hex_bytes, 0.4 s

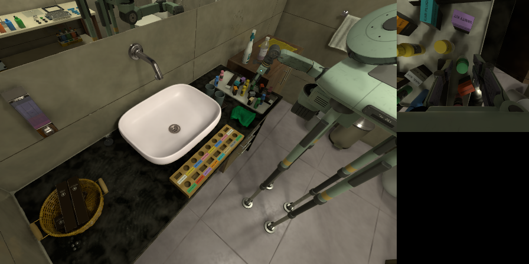R 474 788 1130, -18 98 11, 52 0 86, 44. Base. Camera 864, 6 78 62, 100 -7 0

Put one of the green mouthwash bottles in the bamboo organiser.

7E17FF8A4800800800A31800800800
